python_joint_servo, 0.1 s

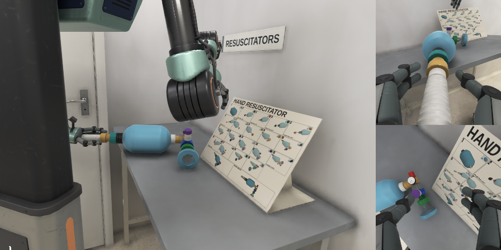R joints -14 16 135 12 -92 101, 422 -270 256, 48 0 -88, 0 -100 0, 88, tips 0 -54 146, 12 52 146, -12 52 147. L joints -5 18 49 115 -79 -54, 366 196 63, 41 -91 -12, -91 -38 -19, 65, tips 0 41 145, 12 -41 146, -12 -41 146. Torso joints 937. Base. Camera -443 -467 396, 92 30 -25, 32 -95 4
right.servo_j([-0.237, 0.274, 2.362, 0.201, -1.608, 1.763])
right.gripper.move(0.088)
right.move_thumb(0.000, -0.054, 0.146)
right.move_index(0.012, 0.052, 0.146)
right.move_middle(-0.012, 0.052, 0.147)
left.servo_j([-0.093, 0.315, 0.859, 2.014, -1.385, -0.944])
left.gripper.move(0.065)
left.move_thumb(0.000, 0.041, 0.145)
left.move_index(0.012, -0.041, 0.146)
left.move_middle(-0.012, -0.041, 0.146)
torso.move(0.937)
base.move(0.000, 0.000, 0.000)

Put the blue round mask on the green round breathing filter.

right.servo_j([-0.239, 0.273, 2.364, 0.200, -1.608, 1.762])
right.gripper.move(0.089)
right.move_thumb(0.000, -0.053, 0.146)
left.servo_j([-0.174, 0.370, 1.008, 2.058, -1.360, -0.873])
left.gripper.move(0.066)
left.move_thumb(0.000, 0.042, 0.145)
left.move_index(0.012, -0.042, 0.146)
